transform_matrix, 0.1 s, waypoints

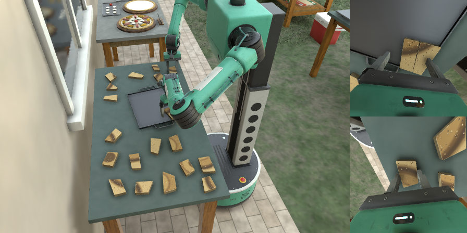R 303 -365 24, 0 1 -100, 100 -3 0, 48. L 391 82 32, 0 0 -100, -93 -37 0, 102. Base. Camera 577 1217 1039, -13 -73 -67, -98 19 -1
right matrix: 0.026 1.000 -0.002 0.303 1.000 -0.026 0.005 -0.365 0.005 -0.002 -1.000 0.024; gripper: 0.048
left matrix: 0.367 -0.930 0.003 0.391 -0.930 -0.367 -0.005 0.082 0.006 -0.001 -1.000 0.032; gripper: 0.102
base: 0.000 0.000 0.000

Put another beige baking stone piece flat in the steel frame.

right matrix: 0.028 1.000 0.001 0.304 1.000 -0.028 0.012 -0.365 0.012 0.000 -1.000 0.025; gripper: 0.038
left matrix: 0.363 -0.932 0.003 0.391 -0.932 -0.363 -0.004 0.082 0.005 -0.001 -1.000 0.033
base: 0.000 0.001 0.000
